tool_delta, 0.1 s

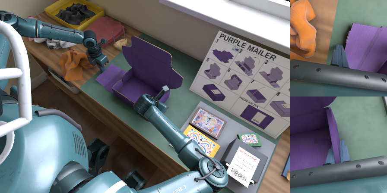R 46 732 399, 34 82 45, 80 0 -60, 9. L -262 739 625, 4 100 -2, 79 -4 -61, 0. Base. Camera 1480, -3 85 52, 100 4 0

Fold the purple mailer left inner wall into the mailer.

R491503512499504500491 L501510492484500500500 B500500500
